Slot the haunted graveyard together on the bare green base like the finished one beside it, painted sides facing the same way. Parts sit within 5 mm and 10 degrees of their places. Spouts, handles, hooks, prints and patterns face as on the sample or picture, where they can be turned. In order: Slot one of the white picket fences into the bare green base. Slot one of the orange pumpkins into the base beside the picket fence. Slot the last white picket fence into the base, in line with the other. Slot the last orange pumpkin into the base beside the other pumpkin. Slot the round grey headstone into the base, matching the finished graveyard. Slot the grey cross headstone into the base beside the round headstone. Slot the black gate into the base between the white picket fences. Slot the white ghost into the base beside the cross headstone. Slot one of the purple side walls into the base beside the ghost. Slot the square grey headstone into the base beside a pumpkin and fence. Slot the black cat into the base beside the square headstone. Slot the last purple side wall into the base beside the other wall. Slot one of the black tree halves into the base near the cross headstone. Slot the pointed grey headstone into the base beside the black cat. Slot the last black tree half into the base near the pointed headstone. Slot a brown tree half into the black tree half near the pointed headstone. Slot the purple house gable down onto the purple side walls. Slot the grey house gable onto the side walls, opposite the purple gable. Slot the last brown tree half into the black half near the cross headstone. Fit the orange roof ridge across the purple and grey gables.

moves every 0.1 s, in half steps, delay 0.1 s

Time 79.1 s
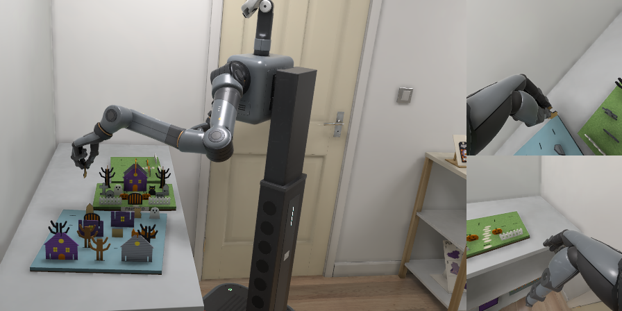C518 R470671789482585451413510549096t517487622i529606623m506607625r482607621e571590835 L390646634495600499599505490000t516460623i524447625m506447624r486457556e504609610

L507494535500536500500
L507494535503536500500
L507494535503538500500t505473487i498519491
L509494534500538500500
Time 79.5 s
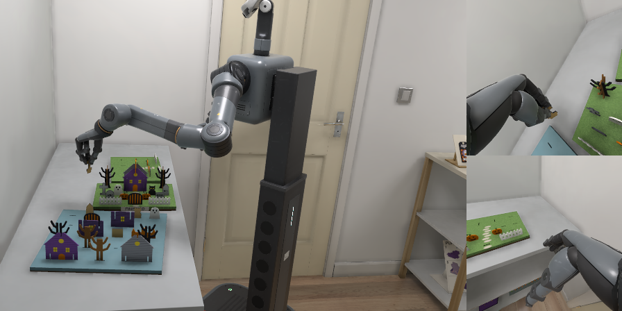C518 R470671789482585451413510549096t517487622i529606623m506607625r482607621e571590835 L392645643494600501593506463000t516460623i524447625m506447624r486457556e502604607

L509494534500538500500
L510496535500538500500
L510496535500536500500
L511496534501536499500
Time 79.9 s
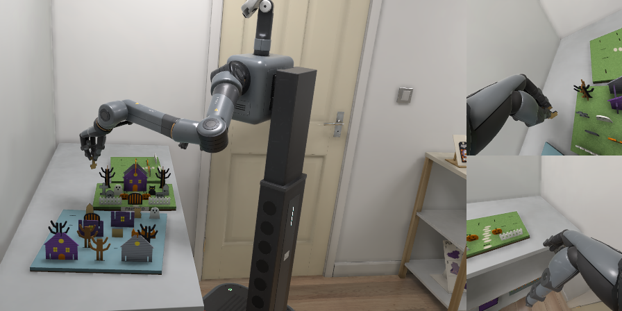C518 R470671789482585451413510549096t517487622i529606623m506607625r482607621e571590835 L394644650495600503578506438000t517460623i524447625m506447624r486457556e498600605

L511498534501538499500
L511498534500538500500
L511498534500538500500
L514500534500538500500
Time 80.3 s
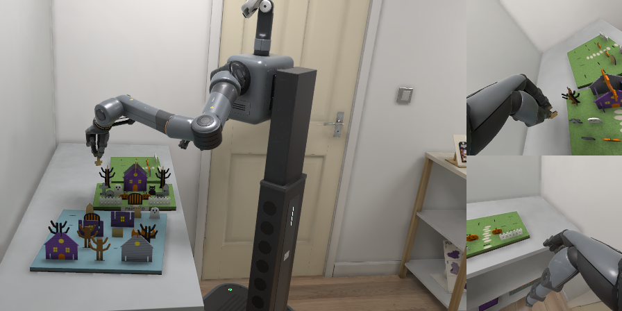C518 R470671789482585451413510549096t517487622i529606623m506607625r482607621e571590835 L396643658496600505558506419000t517460623i524447625m506447624r486457556e493599605

L514500534501536499500
L514500534501536499500
L514500534500538500500
L514500534500538500500
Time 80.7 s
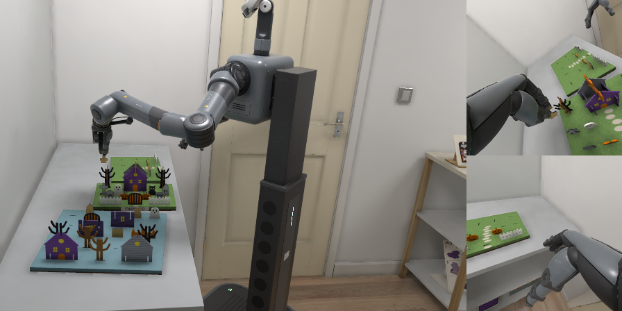C518 R470671789482585451413510549096t517487622i529606623m506607625r482607621e571590835 L399643665498600506533507406000t517460623i524447625m506447624r486457556e487598606

L514500531500536500500
L516502533500536500500
L516502533500538500500
L517504531501538499500
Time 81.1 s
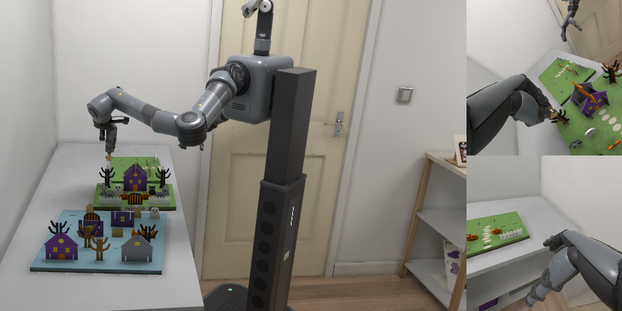C518 R470671789482585451413510549096t517487622i529606623m506607625r482607621e571590835 L402644673499600507505507400000t517460623i524447625m506447624r486457556e481598608

L517504531501536499500
L518504533500536500500
L518504533500538500500
L518504533500538500500
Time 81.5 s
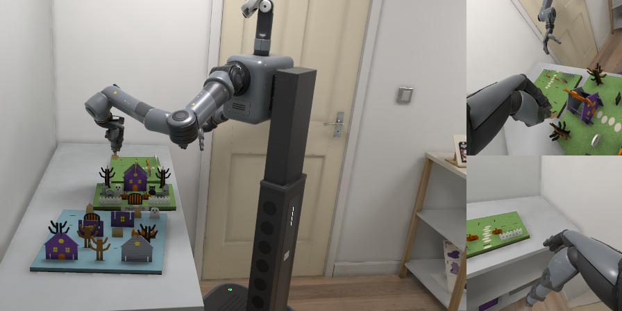C518 R470671789482585451413510549096t517487622i529606623m506607625r482607621e571590835 L406645680501600507477507403000t517460623i524447625m506447624r486457556e474598612

L517504531500536500500m500510495
L517506531499536499500
L518506533499538499500
L518506533501538499500
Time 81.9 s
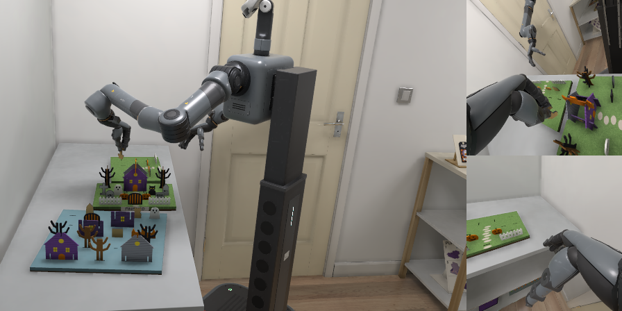C518 R470671789482585451413510549096t517487622i529606623m506607625r482607621e571590835 L410646687503600506451507413000t517460623i524447625m506447624r486457556e466599616

L518508533501536499500
L517512531500536500500
L517512531500538500500
L518512533500538500500
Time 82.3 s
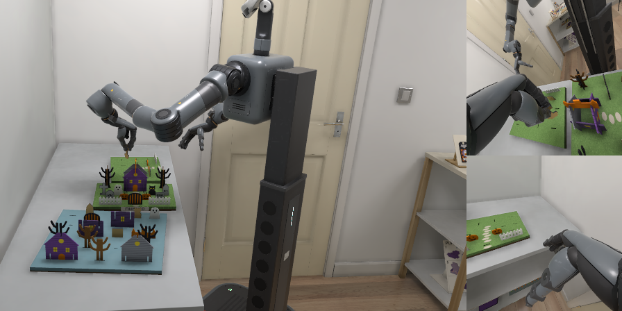C518 R470671789482585451413510549096t517487622i529606623m506607625r482607621e571590835 L414648694505600506428508431000t517460623i524447625m506447624r486457556e460601623

L518516533500536500500
L518520533500536500500e472500534
L518522533500538500500e468490533
L518532535500536500500e472500537
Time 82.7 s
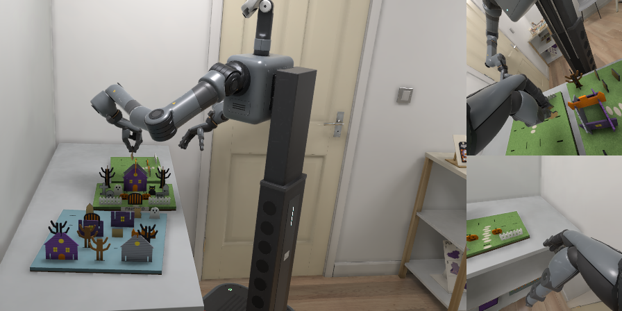C518 R470671789482585451413510549096t517487622i529606623m506607625r482607621e571590835 L418651701507600504412508454000t517460623i524447625m506447624r486457556e454603630

L521548541500534500500e473506541
L521562538500526500500e480508540
L517570528500514500500e493518533
L510564516
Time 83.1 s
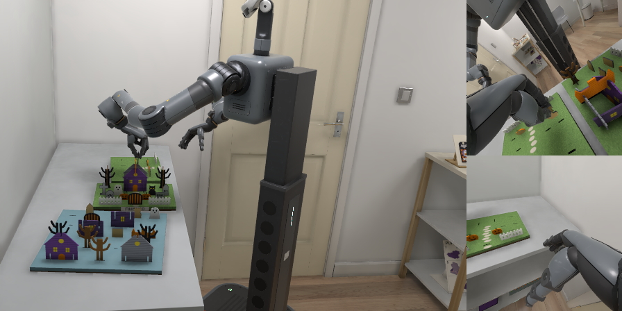C518 R470671789482585451414510549096t517487622i529606623m506607625r482607621e571590835 L422661709508600502403508477000t517460623i524447625m506447624r486457556e448603639

L506546506
L501524501
L501508499500500500500
hold
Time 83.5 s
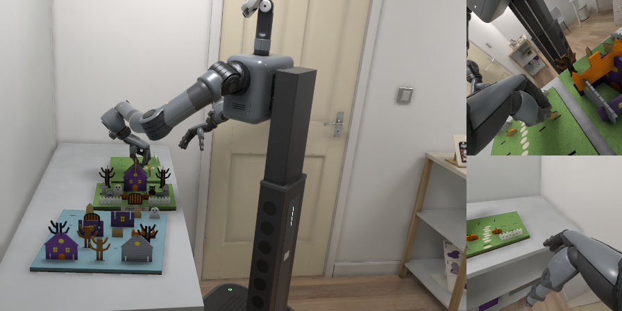C518 R470671789482585451413510549096t517487622i529606623m506607625r482607621e571590835 L424672711508600502403508479000t517460623i524447625m506447624r486457556e448607642

L500500500
hold
L500502500500496500500
L501506499500490497500
L500510497500488497500
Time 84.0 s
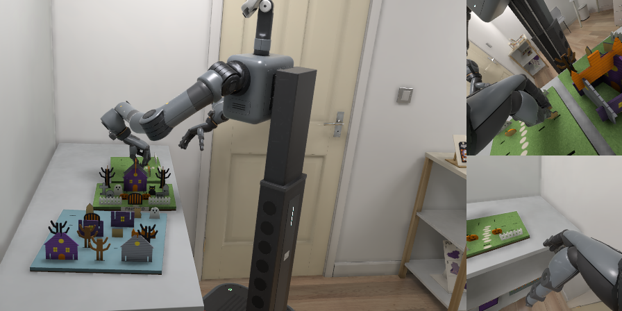C518 R470671789482585451413510549096t517487622i529606623m506607625r482607621e571590835 L424672711508600502403508478000t517460623i524447625m506447624r486457556e448607642

L501510499
L500508500
L500508500t506473488i498520491
L500510500
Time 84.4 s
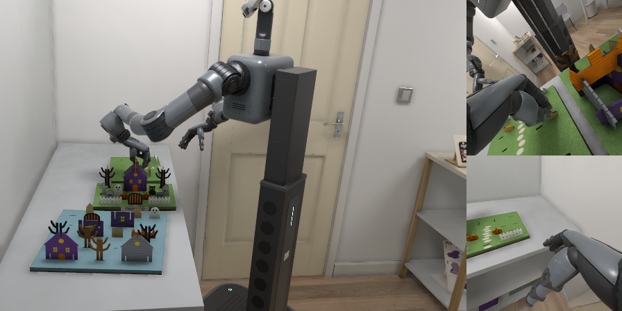C518 R470671789482585451413510549096t517487622i529606623m506607625r482607621e571590835 L424674711509600502404510473000t517460623i524447625m506447624r486457556e449608642

L500512500
L500512500
L500512500
L500510500
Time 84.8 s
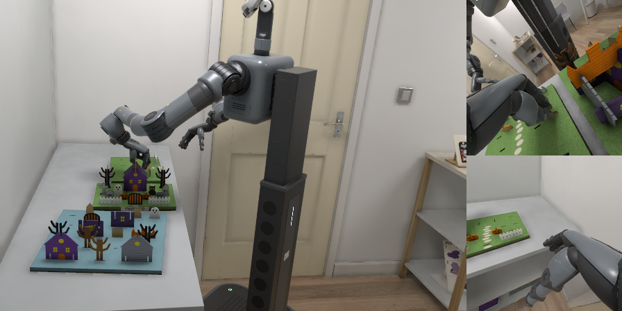C518 R470671789482585451413510549096t517487622i529606623m506607625r482607621e571590835 L424676711509600502404509473000t517461623i524448625m506447624r486457556e449609643

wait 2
Lt503484494i499511495m500506497
L500504500t500499500i500501500m500501500
L500502500t500501500i500499500m500499500
Lt500501500i500499500m500498500
L500500500t500501499i500498499m500498499
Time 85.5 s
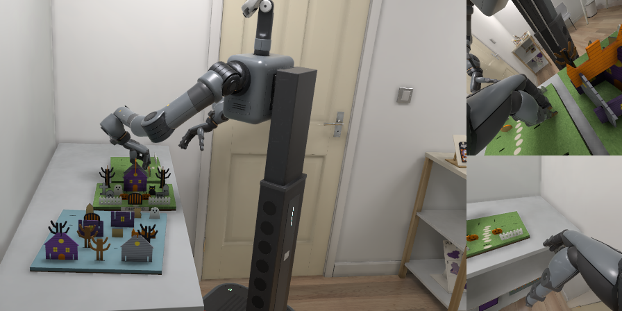C518 R470671789482585451413510549096t517487622i529606623m506607625r482607621e571590835 L424676711509600502404509473000t517462624i524446626m506446625r486457556e449609643

L500496500t500502500i500497500m500497500
L500486500t500508499i501489499m500492500r500501503
L499472499t500510500i501488500m500491501r500501505
L492450492t500507500i501492499r500501505
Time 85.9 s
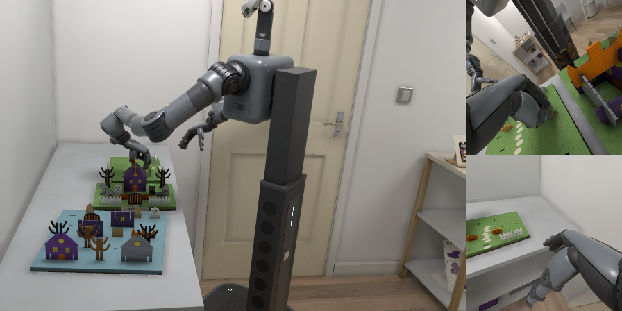C518 R470671789482585451413511549096t517487622i529606623m506607625r482607621e571590835 L424675711509600502404510473007t517466623i524442625m506442624r486457557e449608642

L482434482500496500500i500497500r500501505
L463436466500484500500r500501505
L450446453500472500500r500501505
L443460449500464500500
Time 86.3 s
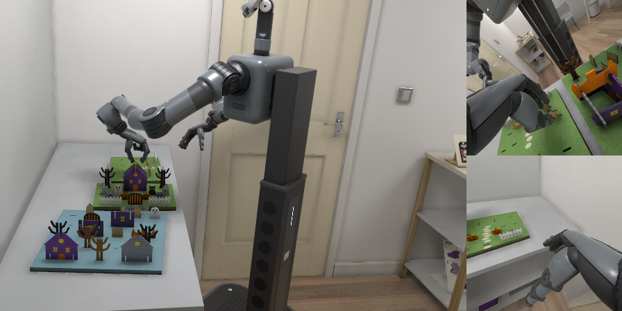C518 R470671789482585451413510549096t517487622i529606623m506607625r482607621e571590835 L419663707508600503406509468021t517472623i525434625m506435625r487459564e448603638

L443470449500462500500
L442476448499462501500
L441478446499462501500
L438478446499462501500
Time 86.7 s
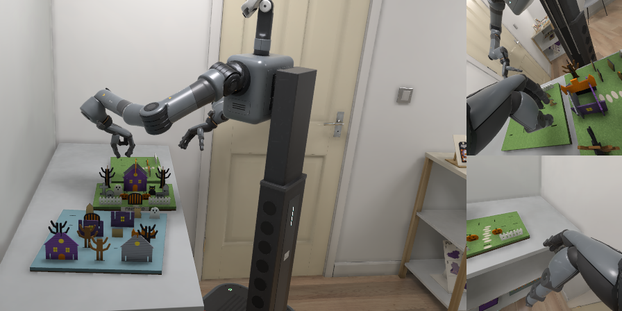C518 R470671789482585451413510549096t517487622i529606623m506607625r482607621e571590835 L407656696507600504418508443022t517473623i525434625m506435625r487460567e450598631

L438480444499462501500e501474482
L435478441499462501500
L432478438500462503500
L433478431500462503500
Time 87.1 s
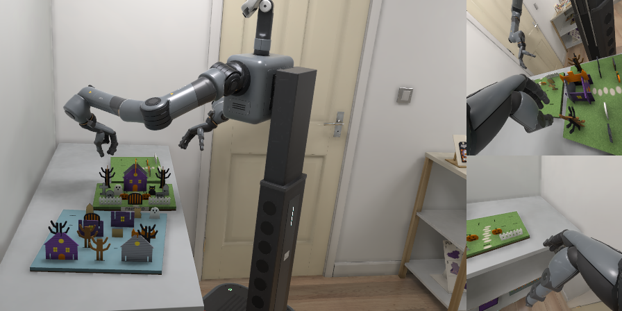C518 R470671789482585451413510549096t517487622i529606623m506607625r482607621e571590835 L393651683505600505438507422021t517473623i525434625m506435625r487460567e450593627

L439480419499462501500
L453486408497462500500
L469494398499464501500
L491502393499468501500e528474460
